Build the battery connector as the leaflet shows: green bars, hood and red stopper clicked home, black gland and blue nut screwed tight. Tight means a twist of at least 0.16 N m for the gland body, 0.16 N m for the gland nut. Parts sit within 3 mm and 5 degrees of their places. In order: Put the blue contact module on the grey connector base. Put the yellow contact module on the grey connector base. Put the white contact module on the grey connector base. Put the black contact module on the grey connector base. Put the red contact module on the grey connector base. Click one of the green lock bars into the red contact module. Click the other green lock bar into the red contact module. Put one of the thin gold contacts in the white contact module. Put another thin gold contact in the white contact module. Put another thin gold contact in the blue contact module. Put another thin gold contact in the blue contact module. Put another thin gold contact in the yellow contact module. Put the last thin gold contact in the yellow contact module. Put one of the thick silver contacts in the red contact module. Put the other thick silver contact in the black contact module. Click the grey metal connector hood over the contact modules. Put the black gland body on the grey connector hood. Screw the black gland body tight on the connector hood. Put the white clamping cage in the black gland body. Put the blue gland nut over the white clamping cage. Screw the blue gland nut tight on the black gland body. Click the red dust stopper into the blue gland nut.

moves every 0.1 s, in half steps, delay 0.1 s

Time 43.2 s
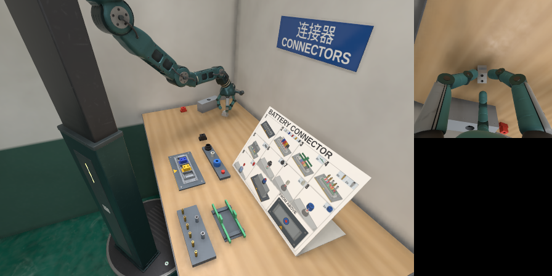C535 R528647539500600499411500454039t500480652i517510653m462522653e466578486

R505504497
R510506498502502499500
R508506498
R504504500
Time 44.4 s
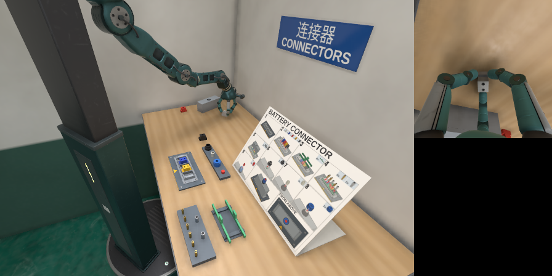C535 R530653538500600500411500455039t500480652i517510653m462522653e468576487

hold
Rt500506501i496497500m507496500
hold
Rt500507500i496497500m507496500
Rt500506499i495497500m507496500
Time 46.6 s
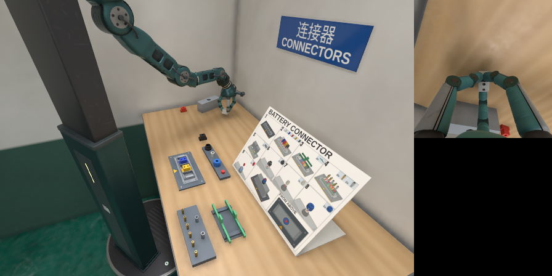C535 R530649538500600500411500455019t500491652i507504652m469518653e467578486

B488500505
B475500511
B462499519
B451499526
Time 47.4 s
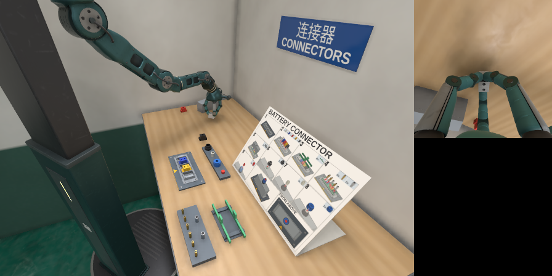C535 R505649524500600500415500448019t500491652i507504652m469518653e447578467

B439498528
B445498524
B454498519
B465499514
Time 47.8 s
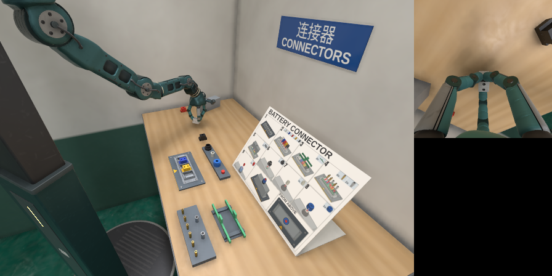C535 R483649510500600501419501441019t500491652i507504652m469518653e430578448

R504502503 B479499508
hold
hold
hold
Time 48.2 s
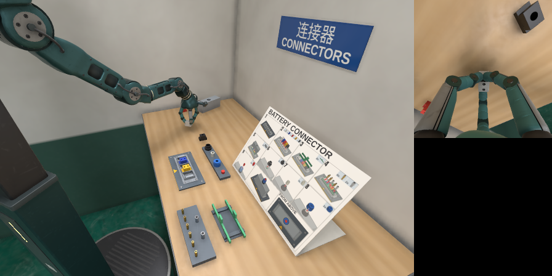C535 R475648503500600501421501439019t500491652i507504652m469518653e423578440

hold
hold
B500500500
R499492498
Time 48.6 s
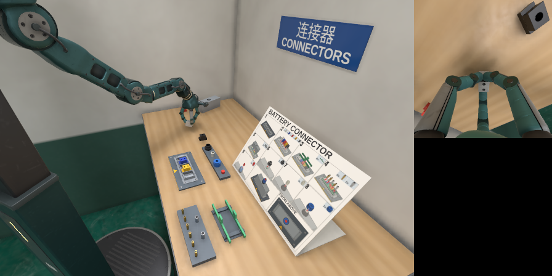C535 R476649504500600500421500439019t500491652i507504652m469518653e424578440

R500486500500504500500
R501480493500520500500
R500474482500540500500
R499474470500564500500
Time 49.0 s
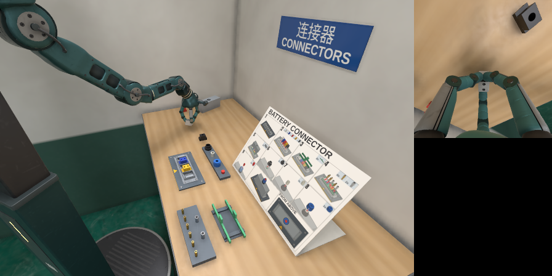C535 R476646503500600501418500443019t500491652i507504652m469518653e423579440

R497478461500582500500
R496486458498590501500
R498488459498594501500
R500490458498594501500
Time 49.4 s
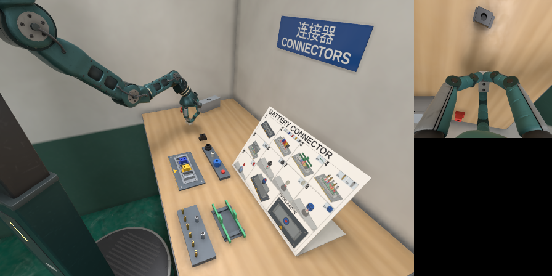C535 R475642495500600501400500493019t500491652i507504652m469518653e421580439

R500490458500594500500
R497490457498592501500
R497492457498592501500
R499494456499594503500
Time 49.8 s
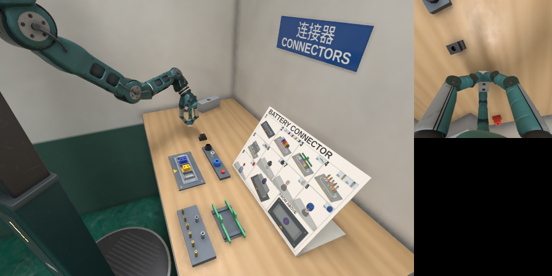C535 R475640487500600501418500557019t500491652i507504652m469518653e423577442

R501496460503594501500
R513502472514588496500
R525510484524584491500
R537512489534582488500
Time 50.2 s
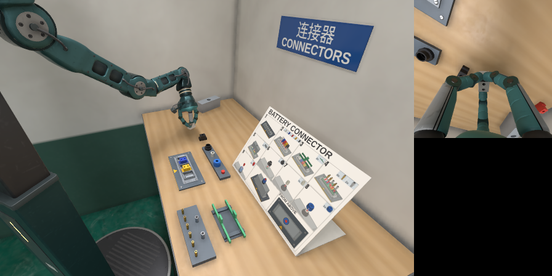C535 R476639479503600505471496596019t500491652i507504652m469518653e428574442

R544512490535582486500
R548510484535584486500
R544506477532586489500
R539502466530588493500
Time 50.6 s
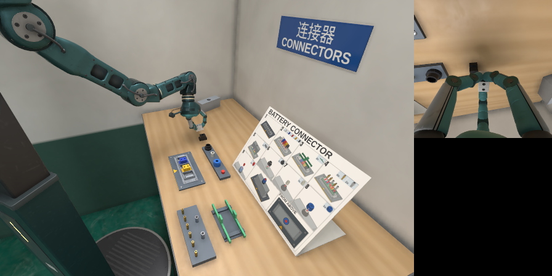C535 R485642477521595522528473592019t500491652i507504652m469518653e431578434

R535500457527590496500
R526500448524590500500
R518498445524588504500
R507498441521590508500
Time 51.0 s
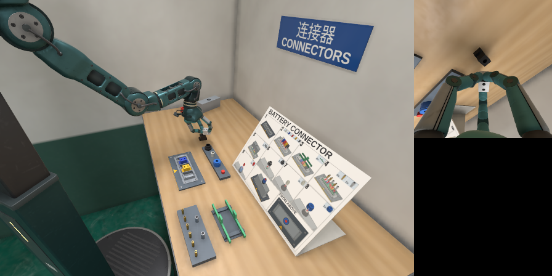C535 R492642468539590521574456551019t500491652i507504652m469518653e431583425

R497500437519590513500
R483500437516588519500
R474498437516588525500
R463494440515588531500
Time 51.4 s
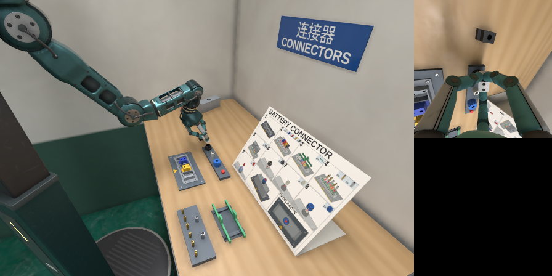C535 R492642455540591508591461489019t500491652i507504652m469518653e428588416

R451492444514586535500
R439488451513582541500
R433486457512580543500
R445488459511582532500
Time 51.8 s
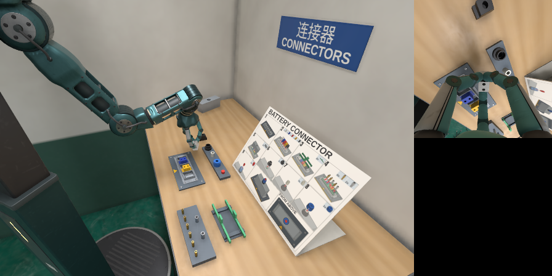C535 R481640444518598499573486433019t500491652i507504652m469518653e424593407

R465494459508586521500
R482500458503590512500
R492506460501588506500
R496510469500568500500
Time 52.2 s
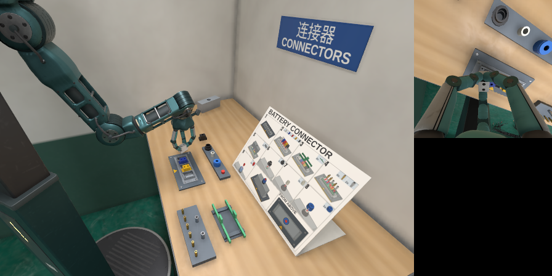C535 R473638435500600501522501402019t500491652i507504652m469518653e415597400

R500510480499544498500
R499508489500524500500
R500506496500510500500
R501504497499504498500
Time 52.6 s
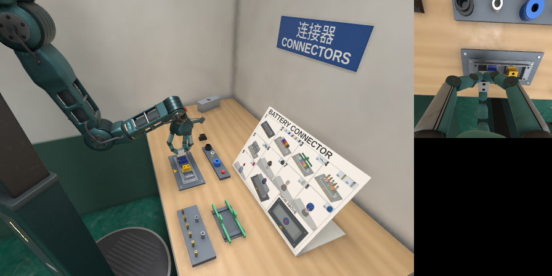C535 R472640430500600501485501401019t500491652i507504652m469518653e407599397

R500502500
hold
hold
hold
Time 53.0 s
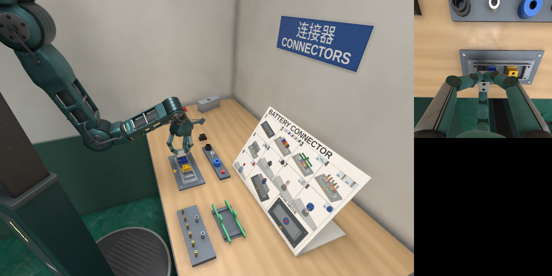C535 R472641430501600501483501401019t500491652i507504652m469518653e407600397

R503502507494496507500
R504504514493494512500
R505504511494496510500
R502504504
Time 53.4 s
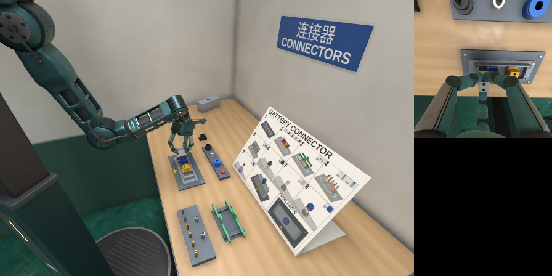C535 R473641432495600498486497401019t500491652i507504652m469518653e410599398

R500510500
R497518499
R497524499
R500526500
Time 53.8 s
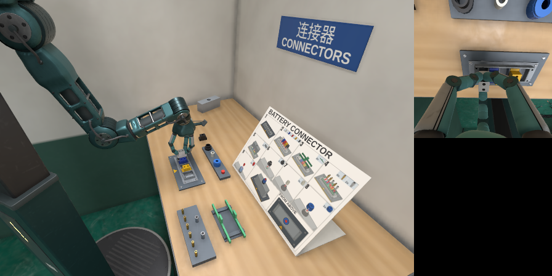C535 R472644432495600497486496401019t500491652i507504652m469518653e411598399

R502526499
R500526500
R500520500
R498510501
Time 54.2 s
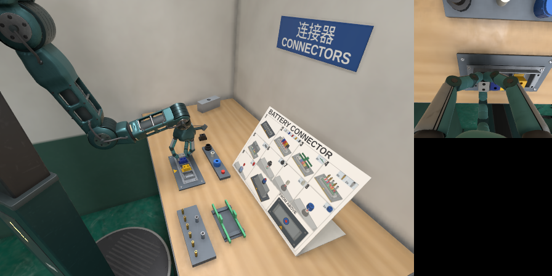C535 R473650432495600497486496401019t500491652i507504652m469518653e410599398

R500502500
hold
hold
Rt500494499i504503500m493504500
Rm492504500
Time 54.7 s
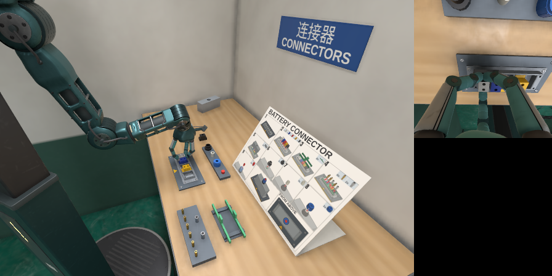C535 R473650432495600497486496401019t500491651i507504652m469518653e410599398

Rm492505500
Rt500492500i504503500m494504500
Rt500494501i504503500m498501500
Rt500496501i505503500m501500499
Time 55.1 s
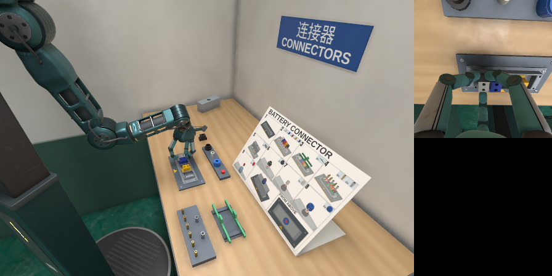C535 R473650432495600497486496401035t500483651i512507651m460523653e410599398

Ri505503501
Rt500500501i503502501
Rt500500502
R500502500t500500503
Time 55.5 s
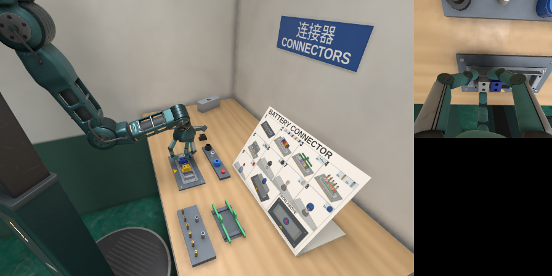C535 R473650432495600497486496401038t500481652i517510652m462522653e410599398

hold
Rt500498502
R499504498t500496500
R499498498t500495499
R500490500t500494498
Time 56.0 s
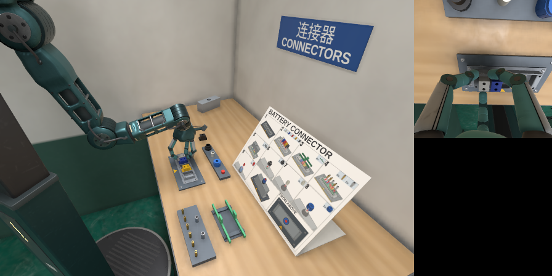C535 R473650432495600497486497401038t500482653i517510652m462522653e410599398

R500478500t500498498
R502470504t500502500
R512472525502502499500
R526480554t500503501
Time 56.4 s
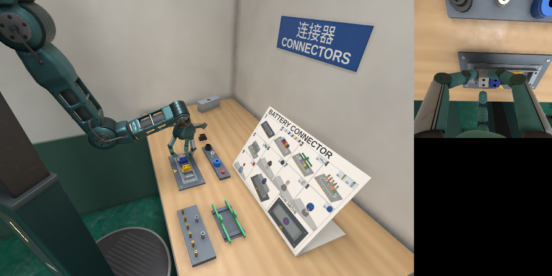C535 R473646432495600497486496401041t500478652i517510652m462522653e410599399

R541490582501502497500
R551496604501504497500
R556500613503506496500
R556502613503504496500
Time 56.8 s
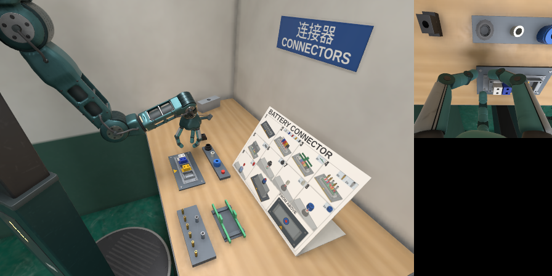C535 R480644447496600498484497401039t500480653i517510652m462522653e420595406

R554506609504504494500
R551510604504504494500
R538512580503504496500
R523512549
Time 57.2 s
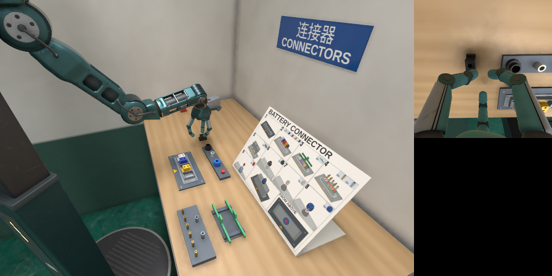C535 R492645470498600499481499402039t500480653i517510652m462522653e433584419

R512510521
R505506506
R501502502
R500502500502500499500
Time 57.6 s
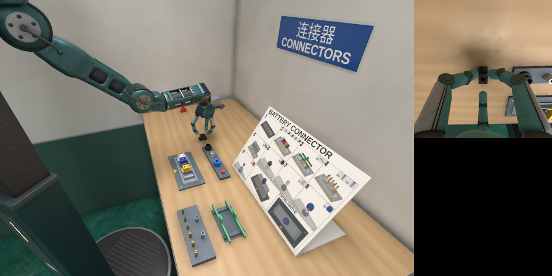C535 R495647477499600500480499402039t500480653i517510652m462522653e438578424

hold
R500500500
hold
hold
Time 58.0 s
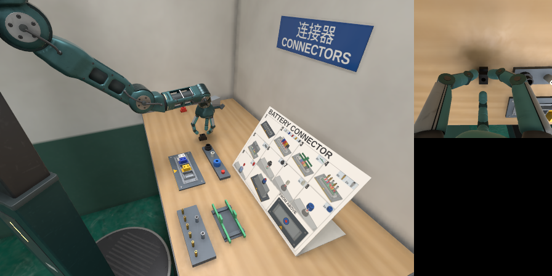C535 R495647477499600500480500402039t500480653i517510652m462522653e438579424

R500504500
R502508499499502498500
R502510499
R500512500
R500518500
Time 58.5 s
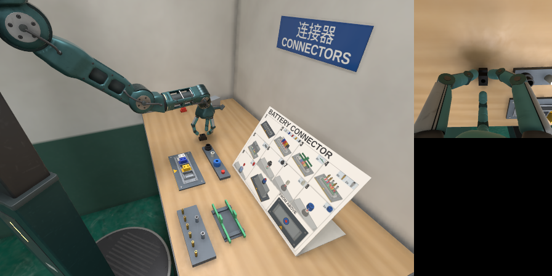C535 R496648477500600500479500402039t500480653i517510652m462522653e437579424

R500522500
R500518500
R500512500
hold
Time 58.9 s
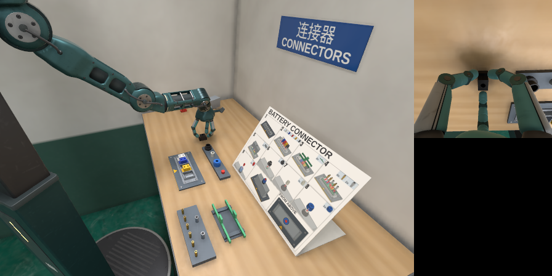C535 R496652477500600500479500402039t500480653i517510652m462522653e438578425

hold
hold
Rt500506501i496497501m507496501
hold
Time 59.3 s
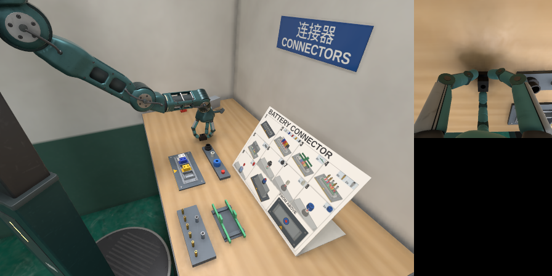C535 R496653477500600500479500402039t500481653i517510652m462522653e439577425

Rt500507500m507496500
Rt500505499i495497499m507496499
Ri495497499
Rt500504499m508496499
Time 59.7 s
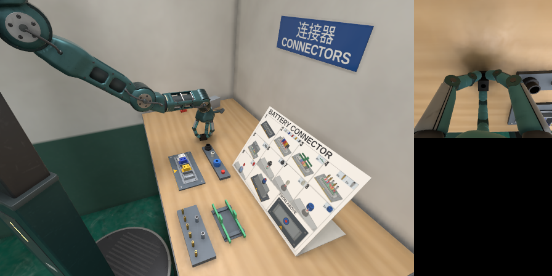C535 R496653477500600500479500402025t500488653i512507653m469518653e439577425

Rt500506498i496498499m508495498
Rt500507498i495497499m509495498
Rt500507497i494497498m510494497
Rt500507496i494496497
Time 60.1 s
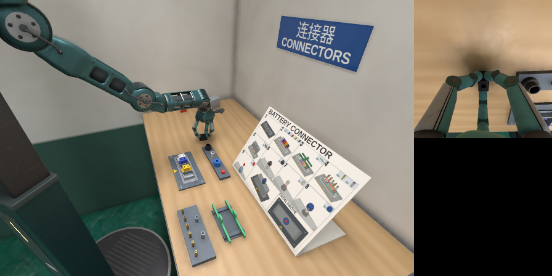C535 R496653477500600500479500402021t500490653i509505653m469518653e439577425

Rt500506496
hold
R500498500
R500484500
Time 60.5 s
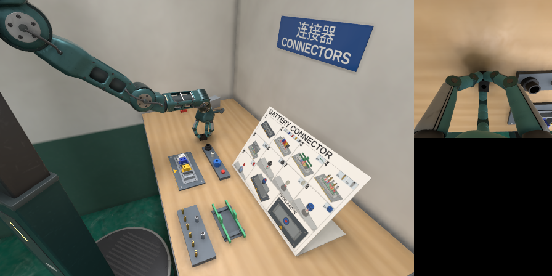C535 R496653477500600500479500402019t500491652i508504652m469518653e439577425

R498470496
R495462480
R491462458
R485466427500498500500
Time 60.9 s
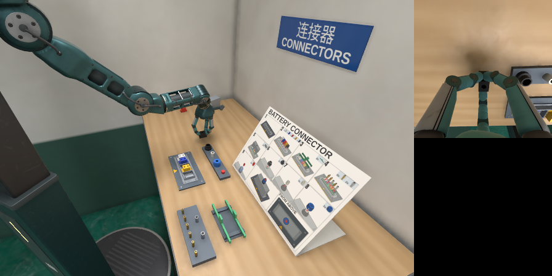C535 R495647475500600500479500402019t500491652i508504652m469518653e436580423

R480472401
R477480387
R478484384498498501500
R478490384
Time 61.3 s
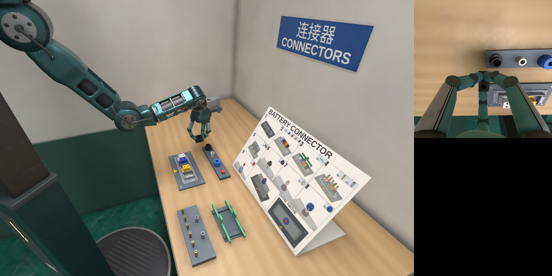C535 R491641454501600501480501402019t500491652i508504652m469518653e428590411

R478492384499498503500
R478496384499498503500
R478496384
R478500384498498501500
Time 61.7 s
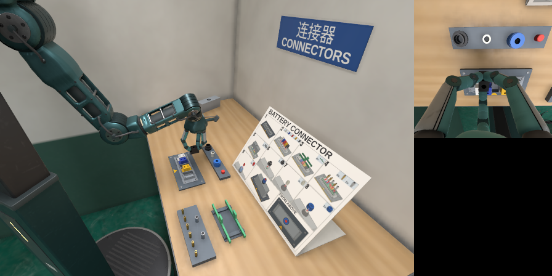C535 R486640430500600500481500402019t500491652i508504652m469518653e420595400

R481502390
R484504415498498501500
R490506445
R496506473
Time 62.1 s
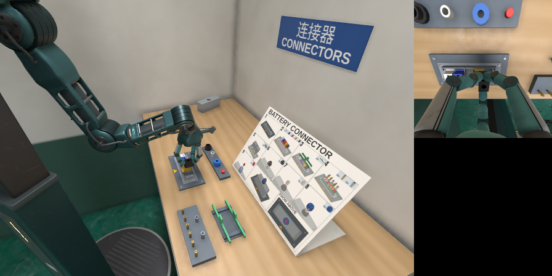C535 R482640410500600500482500402019t500491652i508504652m469518653e415597393

R498504487
hold
R500502500
hold
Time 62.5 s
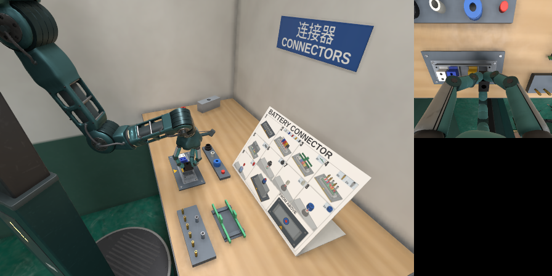C535 R481641407500600500482500402019t500491652i508504652m469518653e414598392

hold
hold
R501510502495496504500
R500522504491492509500
R500530504
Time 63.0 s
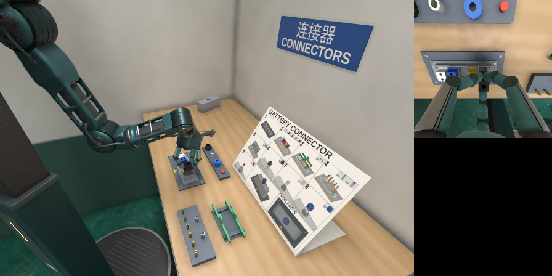C535 R482642407499600498483498401019t500491652i508504652m469518653e415597392

R499530503
R498528501
R500526500
R500520500
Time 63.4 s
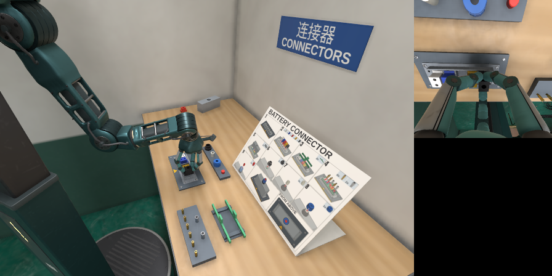C535 R481648408496600495486495401019t500492651i507504652m469518653e416597393

R500512500
hold
R500502500
Rt500497502i503502501
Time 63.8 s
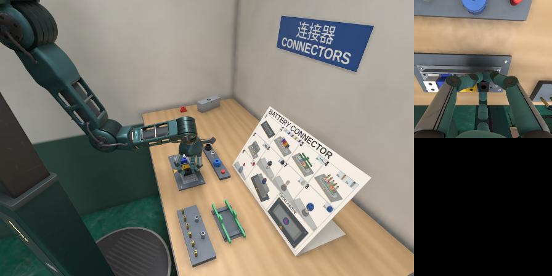C535 R481650408496600495486495401019t500492651i507504652m469518653e415597393

Rt500495503i505503501
Rt500493500i504503500m493504500
Rt500494499i504503500
Rt500494499i504503499m492505500
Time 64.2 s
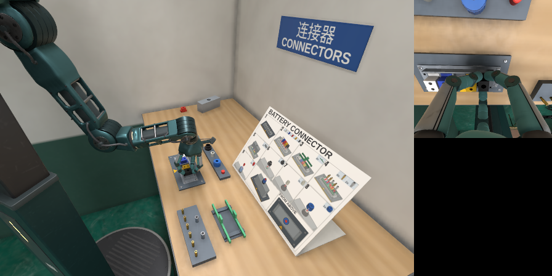C535 R481650408496600496486495401023t500489652i511506653m468518653e415597393

Rt500494499i504503500m494504500
Rt500494498i504503499m498501500
R500500500t500493499i505503500
Rt500498500i505503500m502499500
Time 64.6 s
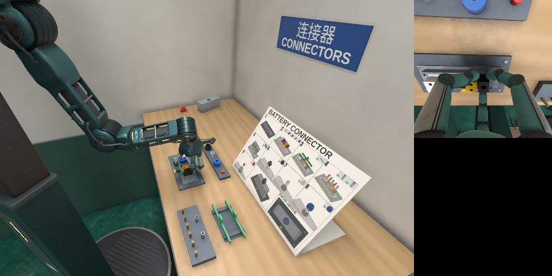C535 R481651408496600495486495401037t500482650i514508651m460523653e415597393

Rt500500502i502501501m501499500
Rt500502502
Rt500501502m500500499
Rt500503502
